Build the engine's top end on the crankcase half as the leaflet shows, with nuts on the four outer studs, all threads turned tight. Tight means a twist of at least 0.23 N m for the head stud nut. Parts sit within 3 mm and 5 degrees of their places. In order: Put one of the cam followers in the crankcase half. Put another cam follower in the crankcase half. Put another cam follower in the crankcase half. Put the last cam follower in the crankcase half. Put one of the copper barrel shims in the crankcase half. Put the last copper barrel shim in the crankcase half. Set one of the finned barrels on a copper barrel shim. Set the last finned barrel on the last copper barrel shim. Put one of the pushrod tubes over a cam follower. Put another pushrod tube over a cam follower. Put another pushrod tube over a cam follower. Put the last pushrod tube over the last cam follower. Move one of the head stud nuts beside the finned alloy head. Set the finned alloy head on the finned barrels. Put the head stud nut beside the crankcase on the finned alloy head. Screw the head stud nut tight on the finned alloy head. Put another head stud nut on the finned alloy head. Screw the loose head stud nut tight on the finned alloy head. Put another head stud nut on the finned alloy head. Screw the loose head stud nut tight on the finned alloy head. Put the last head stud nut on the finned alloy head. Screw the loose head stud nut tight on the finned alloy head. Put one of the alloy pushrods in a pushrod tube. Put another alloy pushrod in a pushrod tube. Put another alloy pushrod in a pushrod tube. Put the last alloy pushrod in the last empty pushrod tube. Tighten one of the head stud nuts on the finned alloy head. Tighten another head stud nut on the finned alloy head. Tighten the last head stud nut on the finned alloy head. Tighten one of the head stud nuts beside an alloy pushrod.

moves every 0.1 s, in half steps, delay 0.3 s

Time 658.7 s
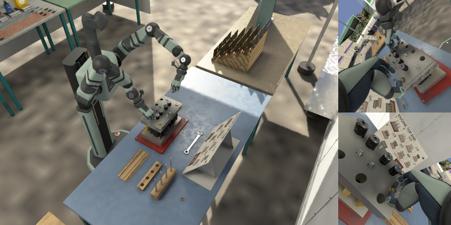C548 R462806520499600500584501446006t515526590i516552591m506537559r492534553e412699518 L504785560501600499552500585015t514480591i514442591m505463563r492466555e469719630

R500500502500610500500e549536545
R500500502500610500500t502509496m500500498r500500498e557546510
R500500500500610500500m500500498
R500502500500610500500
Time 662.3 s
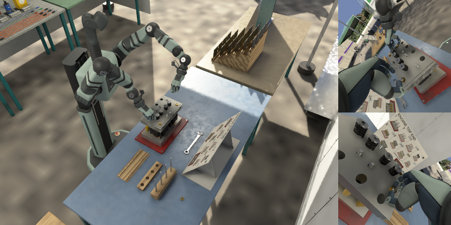C548 R463806520499600500584501445005t515526590i516552591m505537559r492534553e412700516 L504785560501600499552500585015t514480591i514442591m505463563r492466555e469719630

R498500502498608500500
R498502502500610500500m500500498r500500498
R498502500500610500500
R500502500500608500500
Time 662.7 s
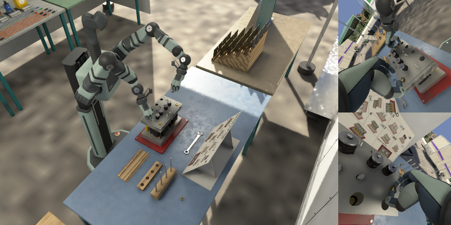C548 R463806520499600500533500406005t514526590i515552592m505537556r492534551e421704531 L504785561501600499552500585015t514480591i514442591m505463563r492466555e469719630

R500500500500608498500m500501498r500501499
R498500500500608498500
R500502500502602500500t501507497i501493496e533544483
R500502500502564500500t500502499i500497499m500499501
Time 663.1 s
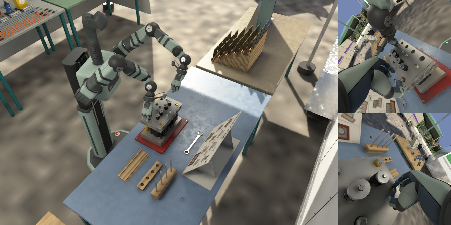C548 R463806520499600500452499412005t514526590i515552592m505537555r492534549e431714533 L504785560501600499552500585015t514480591i514442591m505463563r492466555e469719630

Rt500499500i501500500r500499501
R498500500i500501500
Rt500498500
R498500500500500500500i500501500
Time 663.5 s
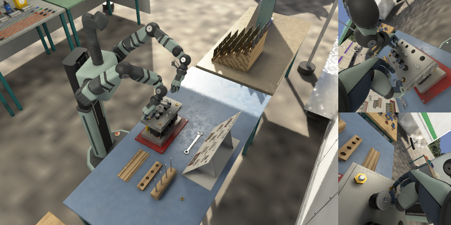C548 R463806520499600500411500455005t514527590i515553592m505537554r492535548e435719530 L504785560501600499552500585015t514480591i514442591m505463563r492466555e469719630

Rt500498500i500502500
hold
R496500499500492500500
R496500499500452500500m500500501
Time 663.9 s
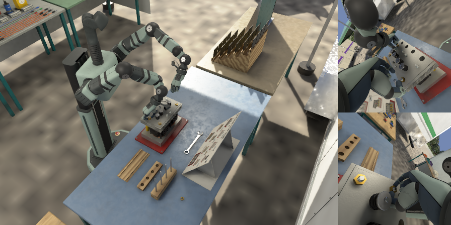C548 R463806521499600500411500455008t514525590i515554592m505536554r492534549e435719530 L504785560501600499552500585015t514480591i514442591m505463563r492466555e469719631

R496498499500412498500m500500504r500500503
R496496499500396498500t500499501m500500505r500500504
R496498499500392500500m500500505r500500504
R496500499500390500500e463462492
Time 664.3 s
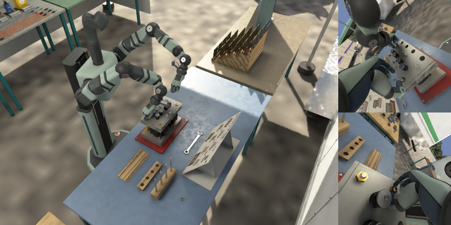C548 R463806520499600500425500434010t514524590i515556592m505536555r492534549e432715533 L504785560501600499552500585015t514480591i514442591m505463563r492466555e469719631

R498500498500392500500m500500502r500500502
R501498496500392498500m500500502
R498498498502392498500e462468449
R496498499502392500500r500500501
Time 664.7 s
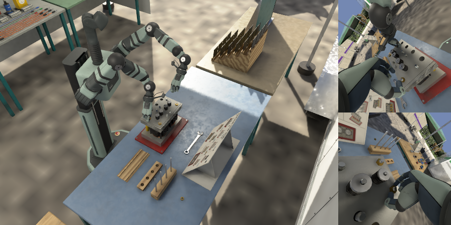C548 R463806520499600500499500400011t514523591i515556592m505536560r492533554e422706533 L503785561501600499552500585015t514480591i514442591m505463563r492466555e469719630

R498498500500400500500t500502500i500498500
R500498498498438498500t500505500i500495500
Ri500495500
Ri500495500
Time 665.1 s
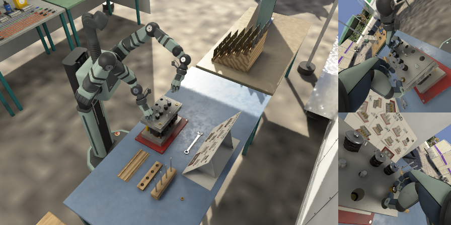C548 R462806520498600500573502432011t514523591i515556592m505536562r492533555e414700519 L503785560501600499552500585015t514480591i514442591m505463563r492466555e469719630

R498498502500500500500t500501499i500498499
Rt501505497i501495497m500500498r500501498
R498500500t501508495i502491494m500500497r500500497
hold
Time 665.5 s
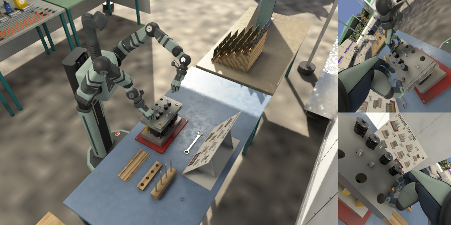C548 R463806520499600499584501446006t514525591i515552593m505536562r492533555e412700516 L504785560501600499552500585015t514480591i514442591m505463563r492466555e469719630

R498498502500508500500t501509496i502490495m500500497r500500498
R498498502500546500500r500500498
R498498502500588500500m500500497r500500498e536516577
R499498504500606500500r500500498
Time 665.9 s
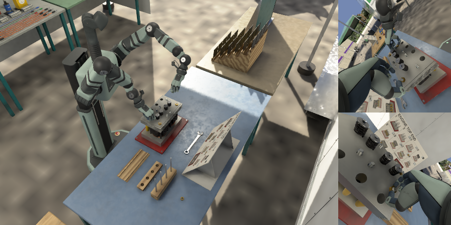C548 R463806520499600500584501445005t514526590i515552591m505536559r492534553e413700517 L504785560501600499552500585015t514480591i514442591m505463563r492466555e469719630

R500500502500608498500
R500500502500610498500m500500498r500500498
R500500502500610500500
R500500500500608500500
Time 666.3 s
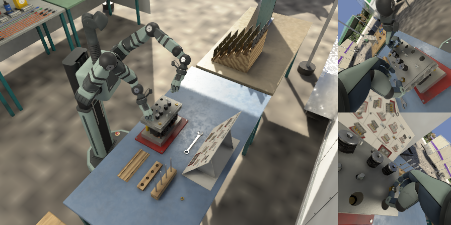C548 R462806520499600500533500406005t514526590i515552592m505536556r492534550e421704531 L504785560501600499552500585015t514480591i514442591m505463563r492466555e469719630

R500500500500608500500m500501498r500501499
R500500500500610500500
R500500500502602500500t502507497i501492496e536544482
R500500500502562498500t500502499i500497499m500499501
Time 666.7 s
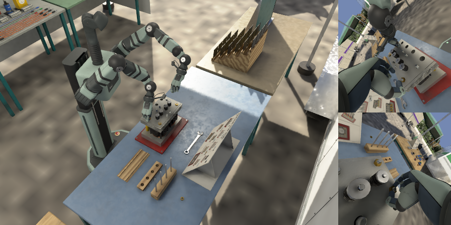C548 R462806520500600500452499412005t514526590i515552592m505536554r492534549e431714534 L504785560501600499552500585015t514480591i514442591m505463563r492466555e469719630

R500500498500520498500t500499500i501500500r500499501
R500500500500502500500i500501500
R498500500500500500500t500498500
R498500498i500501499
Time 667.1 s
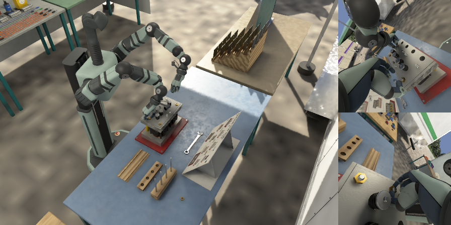C548 R463806520500600500411500454005t514526590i515552592m505537554r492535548e435719530 L504785560501600499552500585015t514480591i514442591m505463563r492466555e469719630

Rt500497500i500502499
Rt500499500
hold
Ri500501500m500500502r500500501
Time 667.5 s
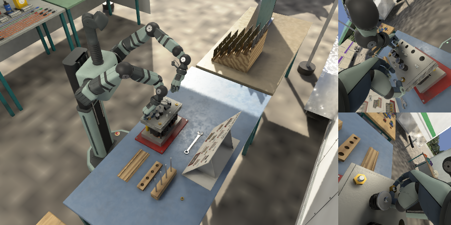C548 R463806520500600500411500455008t514524590i515554592m505536554r492534549e435719530 L504785560501600499552500585015t514480591i514442591m505463563r492466555e469719631

Rm500500505r500500504
Rt500499500i499500500m500500505r500500505
Rt500499501m500500505
Rt500497501i499502500m500501504r500500503
hold
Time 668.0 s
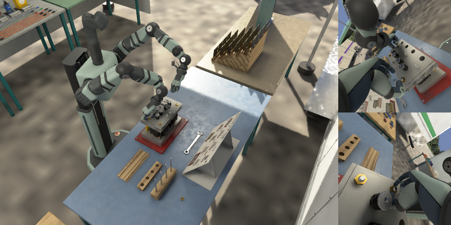C548 R463806520500600500411500454010t514524590i515556592m505536557r492533551e435719530 L504785560501600499552500585015t514480591i514442591m505463563r492466555e469719631

hold
hold
hold
hold
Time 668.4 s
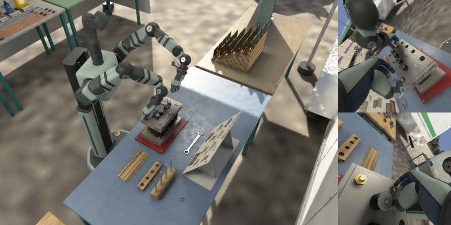C548 R463806520500600500411500454014t514521591i514558592m505537562r492533555e435719530 L504785560501600499552500585015t514480591i514442591m505463563r492466555e469719631

R496498499500454500500
R496498499500408500500
R496498501500392500500
R494498501500392500500
R496498499500394500500e461460489
R498500498502400498500t500502500i500498500
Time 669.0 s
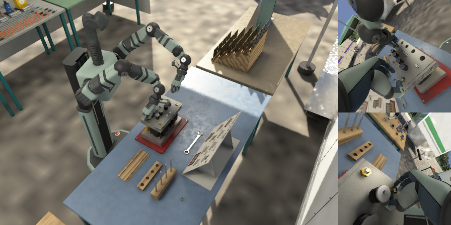C548 R463806520499600500440500420014t514521591i514558592m505537562r492533555e429713535 L504785560501600499552500585015t514480591i514442591m505463563r492466555e469719631

R500500498502438498500t501505500i501495500
R498498500500480500500
Ri501495500
Ri500495500
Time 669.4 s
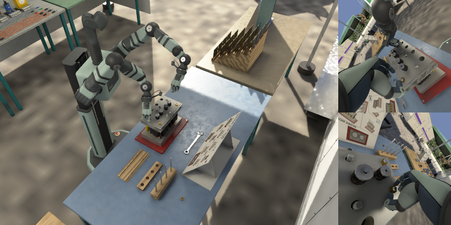C548 R462806520499600500512500401013t514522591i514557592m505537562r492533555e422705532 L504785560501600499552500585015t514480591i514442591m505463563r492466555e469719630

Rt500501500i500499500
Rt500502499i500500499
Rt500501499i501495498
Rt501508496i502489495m500500498r500501498
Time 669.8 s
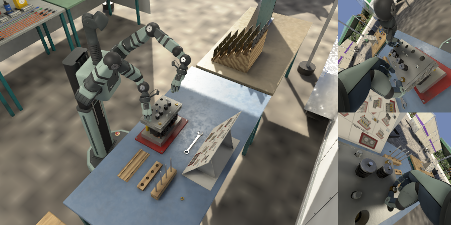C548 R463806520499600500515500401007t515526591i515553592m505537562r492533555e422705532 L504785560501600499552500585015t514480591i514442591m505463563r492466555e469719630

Rt501513493i503483491m500500497r500500497
Rt501515492i503483490
Rt502516491i503483490m500500497r500500498
R498498502500502498500r500500498
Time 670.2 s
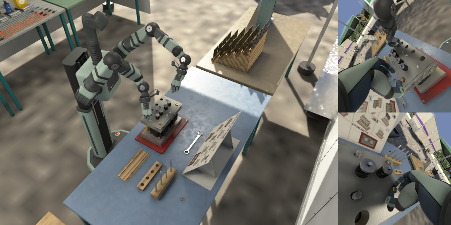C548 R463806520499600500515500401005t515526590i515552592m505537561r492534554e422705532 L504785560501600499552500585015t514480591i514442591m505463563r492466555e469719630

R498498502500518498500m500500497r500500498
R498498502500534500500r500500498
R498500502500542500500
R498500502500544500500m500500498r500500498
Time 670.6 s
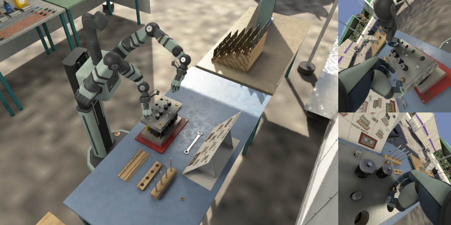C548 R463806520500600500513500401005t514527591i515552592m505537558r492534551e422706533 L504785560501600499552500585015t514480591i514442591m505463563r492466555e469719630

R498500502500544500500
R498498502500544500500
R498498502500542500500m500501498r500501499
R498500502500540500500
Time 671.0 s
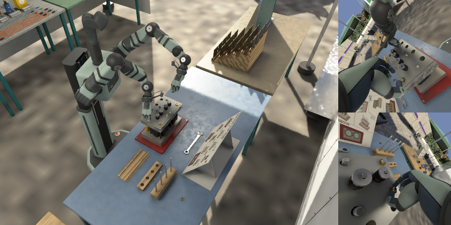C548 R463806520500600500481500402005t514527591i515552592m505537555r492534549e426709534 L504785560501600499552500585015t514480591i514442591m505463563r492466555e469719630

R498498502500524500500
R498498502500508500500
Rr499501499
hold
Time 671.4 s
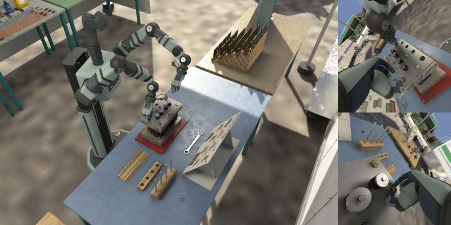C548 R463806520499600500452500412005t514527591i515552592m505538553r492535548e429713534 L504785560501600499552500585015t514480591i514442591m505463563r492466555e469719630

Rt502512493i502486492
Rt501504498i501495498r501500500
Rt500499500i498500500r501499501
Ri495502500
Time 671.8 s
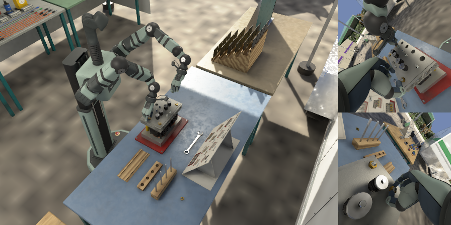C548 R463806520499600500451500413005t514527591i515552592m505538553r491536547e429713534 L504785560501600499552500585015t514480591i514442591m505463563r492466555e469719630

Rt501498500
Rt500498500i499501499
R496500499t500496500i499503499
Rt500495500i499506499m500499503r500500502
